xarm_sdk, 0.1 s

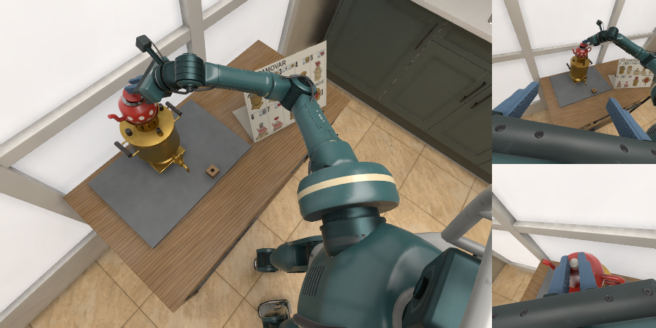R 513 -564 428, 79 -29 -54, -35 -94 0, 14. L 378 44 644, 29 -83 -48, -96 -26 -12, 110. Base. Camera 292 -88 971, -11 -40 -91, -99 8 8
right.set_servo_cartesian([513.1, -564.5, 428.1, 179.8, -57.1, -20.3])
right.set_gripper_position(112)
left.set_servo_cartesian([378.3, 44.2, 644.2, -165.9, -60.5, -87.1])
left.set_gripper_position(850)
base.move(0.0, 0.0, 0.0)

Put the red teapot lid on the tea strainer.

right.set_servo_cartesian([522.0, -567.6, 423.0, 179.9, -57.3, -20.3])
right.set_gripper_position(60)
left.set_servo_cartesian([378.1, 44.4, 644.3, -165.9, -60.5, -87.1])
base.move(0.0, 0.1, 0.0)
